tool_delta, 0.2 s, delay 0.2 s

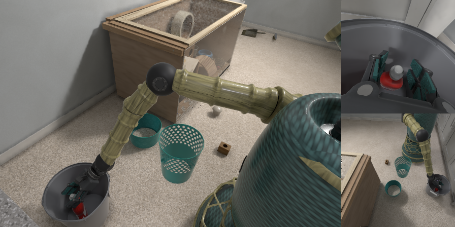R -391 945 433, -65 60 -46, -57 1 82, 59. Camera 1161, 5 67 74, 100 -7 0

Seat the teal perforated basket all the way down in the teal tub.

R530500449
